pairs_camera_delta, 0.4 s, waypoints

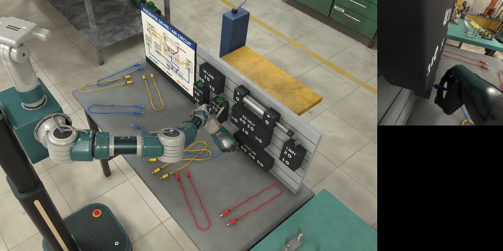R 200 94 1572, 38 44 81, 53 62 -58, 0, tips 17 36 105, 19 57 107, 7 45 63, -11 43 55, -22 42 50. Base. Camera 1277, 0 -67 -74

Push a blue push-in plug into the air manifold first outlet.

position x=+12 y=-8 z=+5 rotation rx=+0.1 ry=+0.6 rz=+0.4 thumb thumb_x=+3 thumb_y=+22 thumb_z=-15 index index_x=+5 index_y=-21 index_z=-16 middle middle_x=+0 middle_y=+0 middle_z=+0 ring ring_x=+0 ring_y=+0 ring_z=+0 little little_x=+1 little_y=-1 little_z=+1 | base forward=+0 left=+0 turn_left=+0.0
